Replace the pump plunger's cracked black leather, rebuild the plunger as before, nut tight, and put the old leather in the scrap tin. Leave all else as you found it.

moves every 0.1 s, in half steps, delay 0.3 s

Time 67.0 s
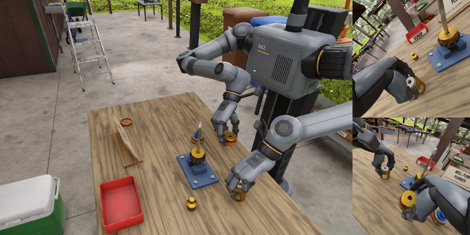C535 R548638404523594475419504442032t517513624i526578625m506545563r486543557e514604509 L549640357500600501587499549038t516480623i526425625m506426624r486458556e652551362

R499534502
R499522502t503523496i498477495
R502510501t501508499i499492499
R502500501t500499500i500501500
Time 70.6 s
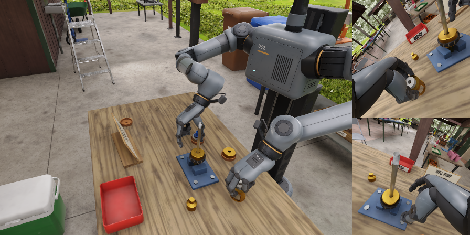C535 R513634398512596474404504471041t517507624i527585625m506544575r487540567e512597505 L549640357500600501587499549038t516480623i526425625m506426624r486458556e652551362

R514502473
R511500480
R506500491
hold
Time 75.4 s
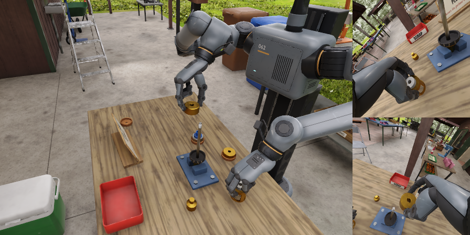C535 R507591398511596473404504472024t515518623i526574625m506544567r487542559e509578500 L549640357500600501587499549038t516480623i526425625m506426624r486458556e652551362

R426542567500502500500t509539486i497462484r500500499
R428546568500504500500
R430548568t509541485i497461483m500500499e504528569
R430550568500502500500
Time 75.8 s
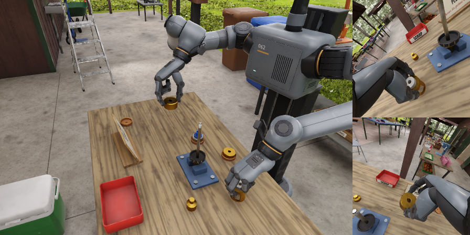C535 R490599413511596473404504474024t515519623i526574625m506545566r487542559e507583517 L549640357500600501587499549038t516480623i526425625m506426624r486458556e652551362

R428550568500502500500t509543484i497459482
R428550568t509544483i497458481
R430550568500502500500
R430550568500504500500t509545481i496457479m500500499r500501499
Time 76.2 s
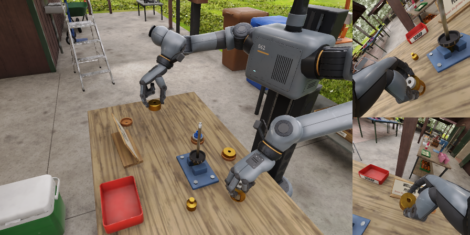C535 R475610428511596473403504476024t515519624i526574625m506545565r487542558e508588532 L549640357500600501587499549038t516480623i526425625m506426624r486458556e652551362

R428550568
R429548566t510547480i496455478e515518535
R431548566500502500500
R433550565t510547479i496453476
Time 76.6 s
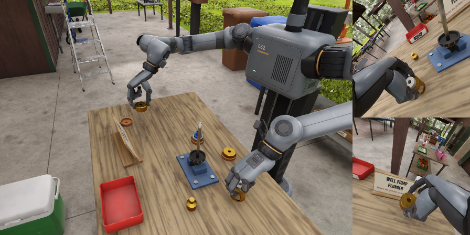C535 R459622443510596473403504477024t514519623i526574625m506545565r486543558e511591543 L549640357500600501587499549038t516480623i526425625m506426624r486458556e652551362

R433546563499504502500
R446538554t511548478i496451475m500500499r500500499
R463524538
R480512520
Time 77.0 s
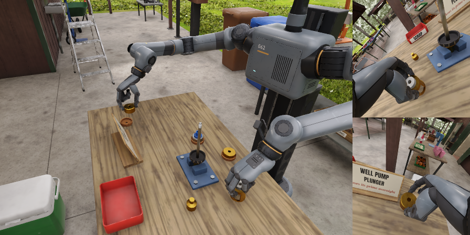C535 R444633457510596473402504479023t514521623i526575625m506545565r486543557e514594548 L549640357500600501587499549038t516480623i526425625m506426624r486458556e652551362

R494502507i496449474
hold
hold
hold
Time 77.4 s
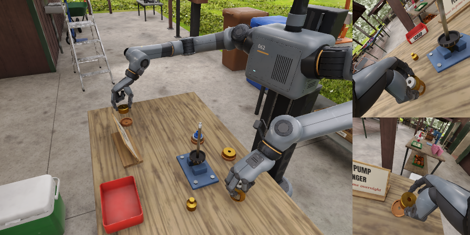C535 R439637462510596473402504479023t515521623i526576625m506545564r486543557e515595549 L549640357500600501587499549038t516480623i526425625m506426624r486458556e652551362

hold
hold
R502494501
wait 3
R506510491
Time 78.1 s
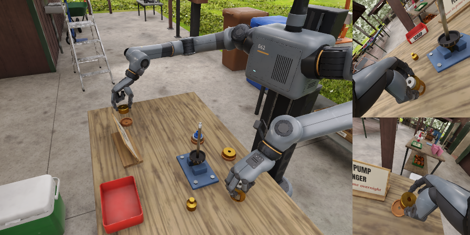C535 R439636462509596473402504479023t515521623i526576625m506545564r486543557e515595549 L549640357500600501587499549038t516480623i526425625m506426624r486458556e652551362

R512526485501500498500
R513542483
R507546489
R505542495t511546478
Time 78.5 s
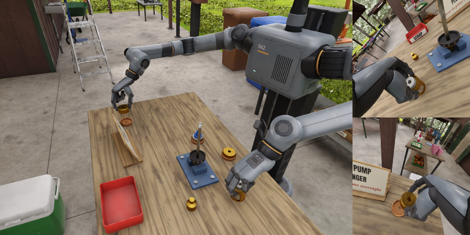C535 R440638461510596473402504479023t515521623i526576625m506545564r486543557e515596548 L549640357500600501587499549038t516480623i526425625m506426624r486458556e652551362

R502530501
R502520501
R502518501t508536487i496458484
Rt502513497i498484497
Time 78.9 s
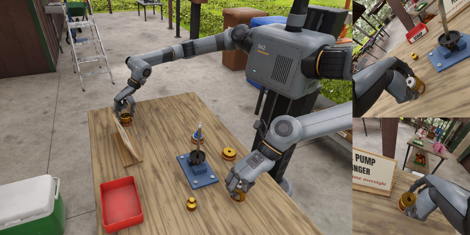C535 R441648459510596474402505479023t516522623i526577625m506545564r486543557e515599547 L549640357500600501587499549038t516480623i526425625m506426624r486458556e652551362

R502502501t499499500i500500501
R502500501t499499500i500501500
Rt500499500i500502500
Rt500499500i500502500
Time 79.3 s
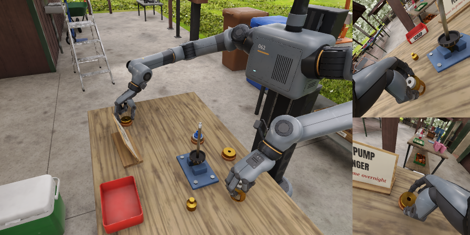C535 R441651459510596473402504479024t517520623i526577625m506545564r486543557e515600547 L549640357500600501587499549038t516480623i526425625m506426624r486458556e652551362

Rt500495500i500505500m500500502r500499502
Rt501486500i501512500m500499506r500499505
Rt501488500i501514499m500500506r500497506
Rt501493500i501508499m500500506r500498506
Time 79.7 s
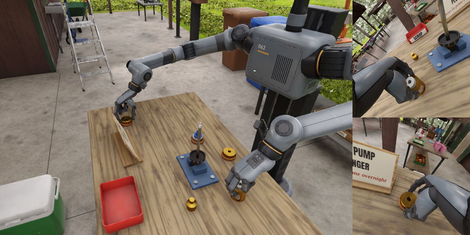C535 R441650459510596473402505479029t516517623i527581625m506545564r486543557e515600547 L549640357500600501587499549038t516480623i526425625m506426624r486458556e652551362

Ri500499500m500500506r500499505
R500490500t500497500i500499500r500500504
R499476502i500499500
R503452497i500499500
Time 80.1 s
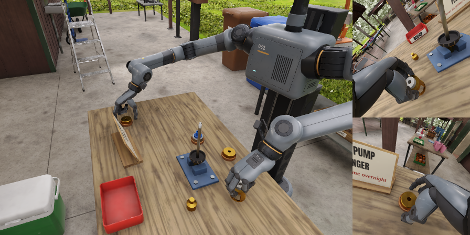C535 R441651459510596473402505479045t517507623i528592624m506544572r487540564e515600547 L549640357500600501587499549038t516480623i526425625m506426624r486458556e652551362

R513424491m500500501e493480502
R526406482
R539402471500498500500
R553412458
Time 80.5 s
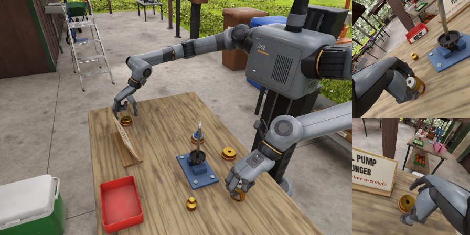C535 R442641458510596473402505479047t516504623i528590625m506544574r487540566e515597548 L549640357500600501587499549038t516480623i526425625m506426624r486458556e652551362

R566432447500496500500 Lt502476494i500511498m499513496
R579454438 Li500511498m499513496
R584472433499496498500 Li500511498m499513496
R586486432e491508463 Li500511498m499513496
